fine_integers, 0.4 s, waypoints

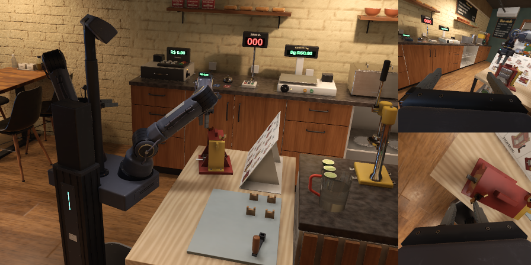R 466 -286 195, 0 0 -100, -46 -89 0, 40. L 326 203 266, 82 -57 -7, -56 -82 11, 110. Base. Camera -1231 -1152 886, 83 43 -36, 47 -88 3
46611,-28608,19463,30465,-7477,-14,4009,32620,20323,26635,19386,-4934,17425,11000,0,0,0

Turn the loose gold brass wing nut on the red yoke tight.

49960,-30020,19437,30971,-5654,-45,3972,32682,20361,26606,19376,-4932,17431,11000,-2,4,0
